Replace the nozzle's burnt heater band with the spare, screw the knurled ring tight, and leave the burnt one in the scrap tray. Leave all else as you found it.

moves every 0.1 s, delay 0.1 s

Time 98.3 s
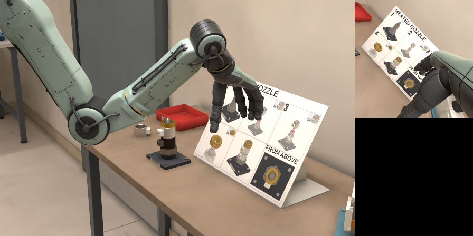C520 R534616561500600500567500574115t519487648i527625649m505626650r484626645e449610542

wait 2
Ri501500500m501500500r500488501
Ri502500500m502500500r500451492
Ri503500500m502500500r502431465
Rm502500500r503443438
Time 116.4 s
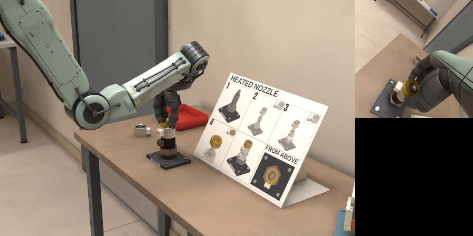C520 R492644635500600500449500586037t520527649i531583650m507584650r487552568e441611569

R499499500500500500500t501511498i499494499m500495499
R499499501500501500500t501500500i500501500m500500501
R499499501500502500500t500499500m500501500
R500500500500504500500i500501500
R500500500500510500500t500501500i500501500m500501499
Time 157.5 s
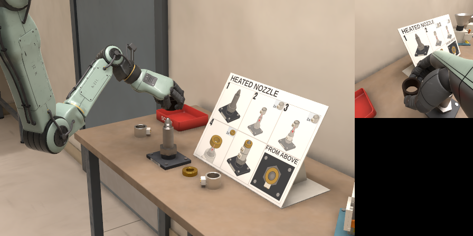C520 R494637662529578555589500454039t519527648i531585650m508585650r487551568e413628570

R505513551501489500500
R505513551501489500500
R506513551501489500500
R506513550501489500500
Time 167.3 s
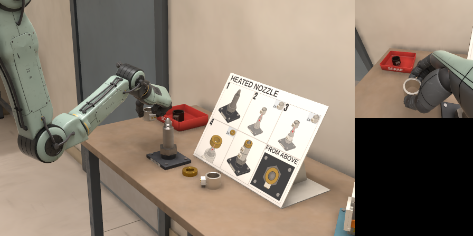C520 R476649669474582552589500545038t519527648i531584650m508585650r487551568e411630559

R505491485499518500500
R505491485499519500500
R505490485499519500500
R505490484500518500500
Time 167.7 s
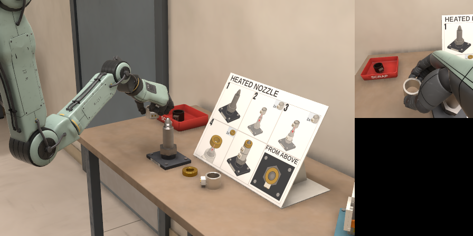C520 R479644661492582557599500513038t519527648i531584650m508585650r487551568e407631555

R506491484499518500500
R506492485499519500500
R506491486499519500500
R505491485499519500500
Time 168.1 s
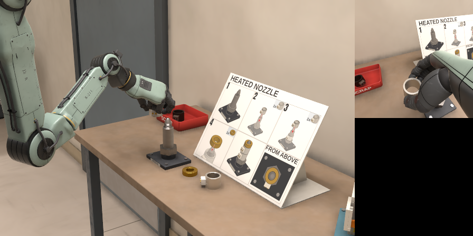C520 R482639654509581557599500484038t519527648i531584650m508585650r487551568e406631555

R505492485499519501500
R506492486499518501500
R506492486499518500500
R506493485499519500500
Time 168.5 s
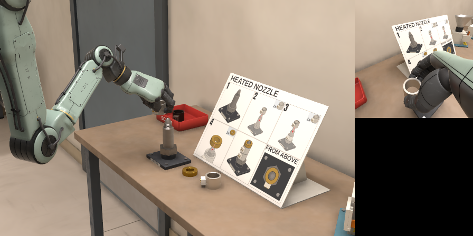C520 R485635647523581553592501460038t519527648i531584650m508585650r487551568e407630558

R506493485499519500500
R507495485498519501500
R507498485498519501500
R507502486499519501500
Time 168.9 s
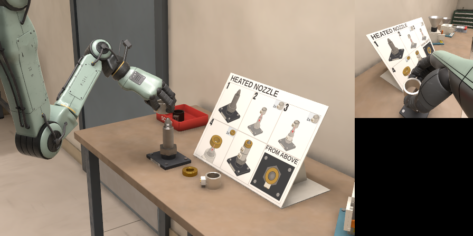C520 R489632639539581543574500433038t519527648i531584650m508585650r487551568e410629564

R505504490499514500500
R502502496499507500500
hold
hold
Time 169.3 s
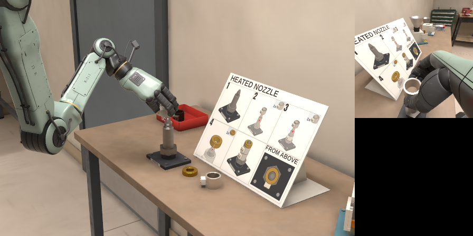C520 R491633634547581534559500419038t519527648i531584650m508585650r487551568e411628568

hold
R500508500
R501515500
R501516500
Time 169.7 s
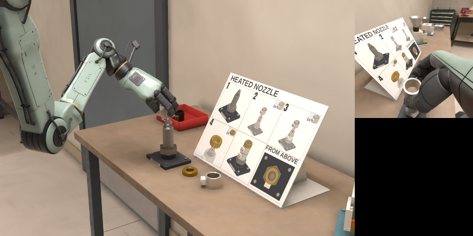C520 R491634634547582534558500419038t519527648i531584650m508585650r487551568e411628568

R500515500
R500513500
R500513500
R500519500
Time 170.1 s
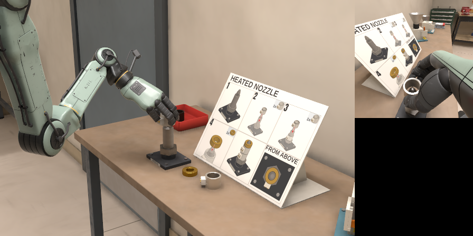C520 R491640634547582534558500419038t519527648i531584650m508585650r487551568e410629566

R500525500
R500528500
R499529500
R499525500
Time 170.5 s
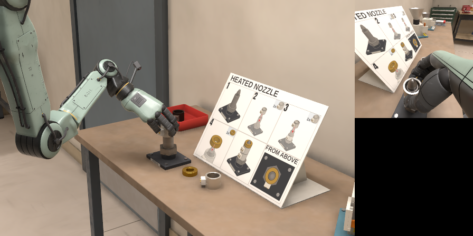C520 R492651634547582534558500419038t519527648i531584650m508585650r487551568e409630563

R500519500
R500511500
hold
hold
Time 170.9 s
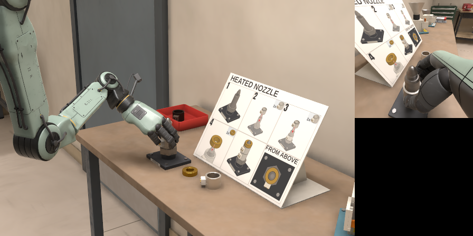C520 R492660635547582534558500419038t519527648i531584650m508585649r487551568e408630561

Rt501515497i499493498m500492498
R500501499500499501500t499500500i499500500m500499500
Rt500499500i500501500m500501500
R499500500
R499499500500499500500t500500499i500501500m500501500
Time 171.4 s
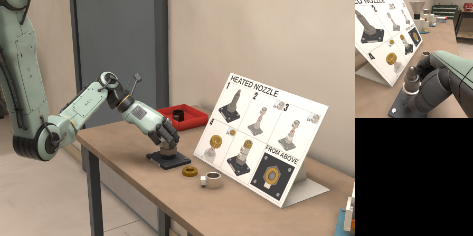C520 R492660634546582534559500419042t520524649i531585650m508586650r487551568e408630561

R499496499i500501500m500501500
R497481497t500496500i500505500m500505500r500500501
R494467492500501499500t500492501i500509500m500508500r500498506
R493469477500504499500t500490501i500510500m500510500r500499506
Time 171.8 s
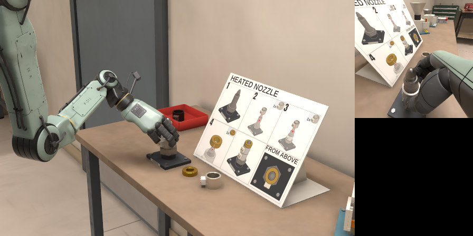C520 R491656634546582535560500420046t520523648i531588650m508588650r487551568e408630560

R493478461500506499500t500494500m500506500r500499507
R496490451500507499500r500499506
R500500448501508499500r500498505
R508506449501508499500r500499503
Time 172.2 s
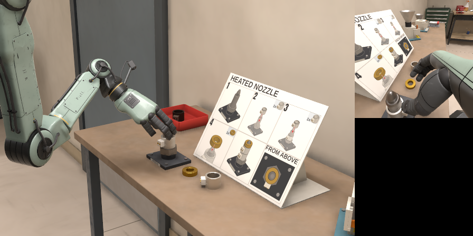C520 R488646619549581531554500416064t520514649i531597650m508597650r487549576e404631552

R516509452500508499500
R526512457500508499500
R534514463500508498500
R539515469499508498500
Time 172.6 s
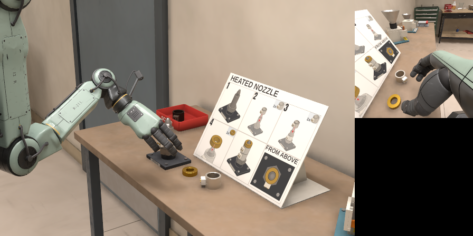C520 R495650598553580527544501410064t520514648i531597650m508597650r487548579e398631542

R539516475499507498500
R534517483500506498500
R526517490500506499500
R515510496
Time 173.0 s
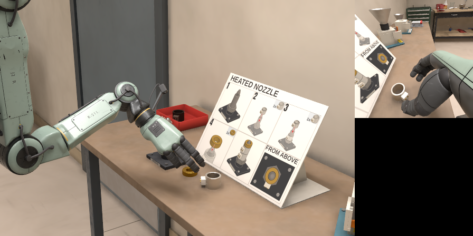C520 R511657586557579522535500406064t520514648i531597650m508597650r487548579e401631546

hold
R500500500
hold
R501502500t500502500i499498500m500498500
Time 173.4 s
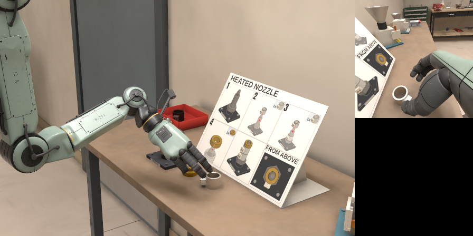C520 R515659585558579520532500405064t520514648i531597650m508597650r487548579e403631548

R508510503t500504500
R514519506t500509499i499495499m500496499r500500498
R516523506t500501500i500499500m500499500r500500501
R515522506r500500501
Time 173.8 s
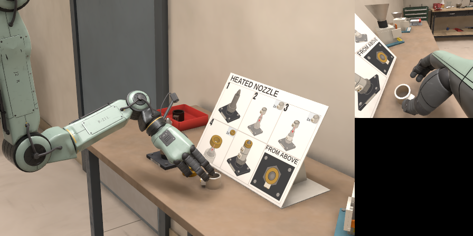C520 R518664586558579520532500405057t520519648i530595650m508595650r487548579e405631550

R512517505
R509512503
R505506501
hold
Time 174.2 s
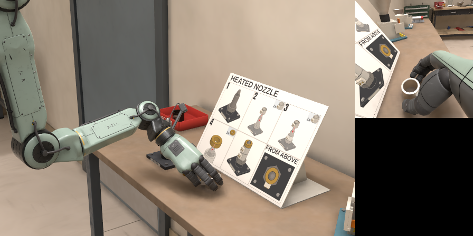C520 R524671588558579520532500405058t520518648i530595650m508595650r487548580e410631553

hold
Rt500502500i500498500m500498500
Rt500505500i500495500m500495500
Rt500508500i500492500m500492500
Rt500510500i500490500m500490500
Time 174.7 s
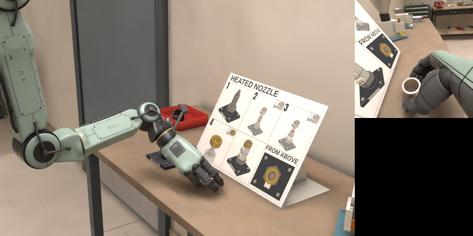C520 R524672589558579520532500405052t520521649i530592650m508591650r487548580e410631553

Rt500506500i500497500m500497500
Rt500506499i500497499m500497499r500500499
Rt501517496i499493498m500493497r500500497
Rt502527493i499487497m500487496r500500496
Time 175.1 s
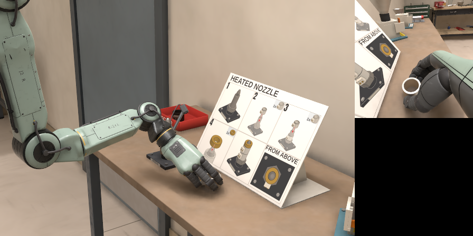C520 R524672589558579520532500405041t520526649i531586650m508587650r487548579e410631553

R499497501m500487496r500500496
R497483504500496500500t502527493i499485497m499485496r500500497
R494468508500492500500r500500497
R486462517500489500500m499485495r500500497
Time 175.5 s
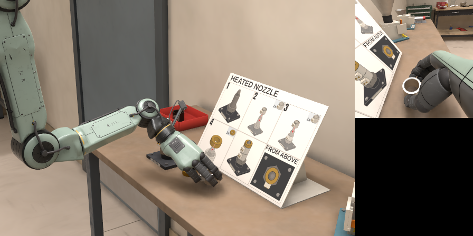C520 R524669589557579521535500406039t519528648i531585650m508586650r487548575e409631552

R480462526500487500500t503528492r500501497
R477466532500486499500r500501497
R476470534500486500500
R475471535501486500500r500501497
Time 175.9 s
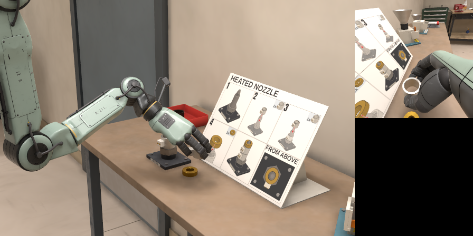C520 R514652602552579532553499415038t520527648i531584650m508585650r487549570e405631550

R475471536501485500500
R474472536500485500500
R474473536500486500500r500502499
R475475537501486500500
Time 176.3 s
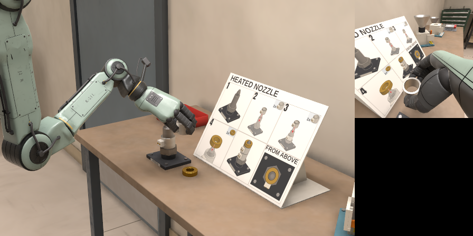C520 R502639618544579543570499429038t520527648i531584650m508585650r487550568e405631550

R476480535501487501500
R480490529500489501500
R485499521500492500500
R492501512501495500500
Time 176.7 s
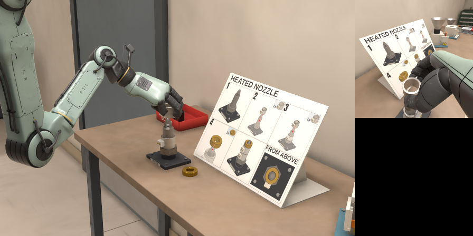C520 R493632632536579549581499442038t520527648i531584650m508585650r487552567e406631554

hold
R500500500
hold
R500501500
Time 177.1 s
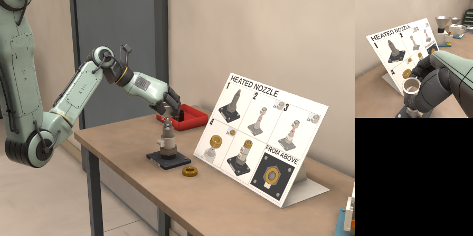C520 R491633634534579551583500444038t520527648i531584650m508585650r487552567e406631553

R500507500
R500514500
R500516499
R500514499
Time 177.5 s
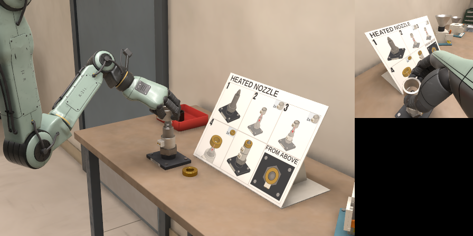C520 R491637634534579551583500444038t520527648i531584650m508585650r487552567e405631552

R500513499
R499513500
R499516500
R500519500
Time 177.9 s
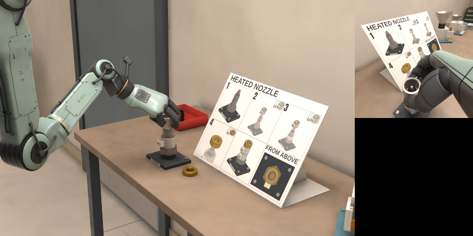C520 R491643634534579551583500444038t520527648i531584650m508585650r487552567e403631550

R500519500
R500515500
R499508499
R499502499
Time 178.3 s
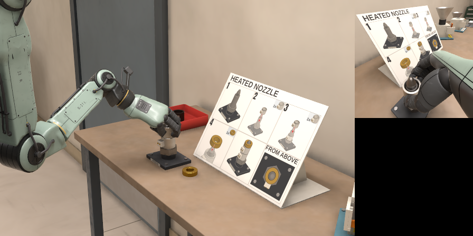C520 R491651634534579551583500444038t520527648i531584650m508585650r487552567e402631547

hold
hold
Rt501514497i499493499m500493498
Rt499500500i500499500m500499500
Rt500499500i500501500m500501500
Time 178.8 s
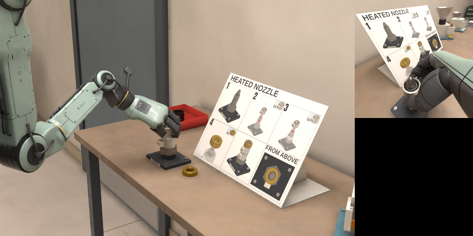C520 R491651634534579551583500444039t521527648i531585650m508585650r487552567e402631547

R500500500500499500500
R500499500t500500499i500501500m500501500
R499495499500499500500t500499500m500501500
R498483496500499501500t500495500i500505500m500505500r500500501
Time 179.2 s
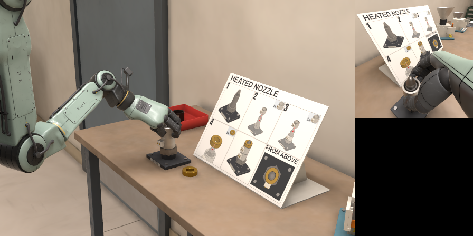C520 R491651634534579551584500445043t521525648i532587650m508588650r487552567e402631547

R497472493499497501500t499492500i499509499m500508499r500498505
R502475490495492502500t499491500i499511499m500509500r500499506
R507485487492488504500i499506500r500499506
R512496485491486505500r500499506
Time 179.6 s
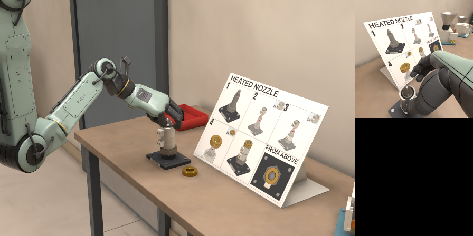C520 R491642631529581551587500450059t520518648i531596649m508595649r487551572e402631547

R515504485490485504500r500498505
R515508486490485503500r500498504
R514509487490486503500
R514511487490486502500
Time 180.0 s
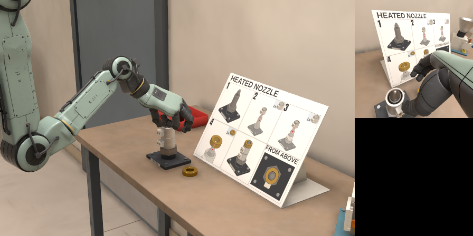C520 R496643624513590543596500471064t519515648i530598650m508598650r487549578e404631549

R513512488490485501500
R513512488489486501500
R513513488489486500500
R512513489490486499500
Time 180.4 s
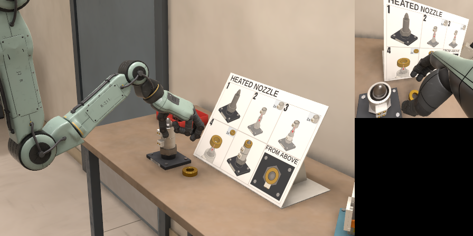C520 R502649617501596527600500496064t519514648i530598650m508598650r487548579e408631551

R512513489490486499500
R511514490489485499500
R510516491489485498500
R508518492490486497500
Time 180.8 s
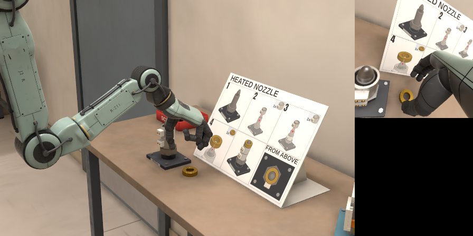C520 R506655612497599513599500517064t519514648i530598650m508598650r487548579e411630553

R506517494491487497500
R503511497494492498500
hold
hold
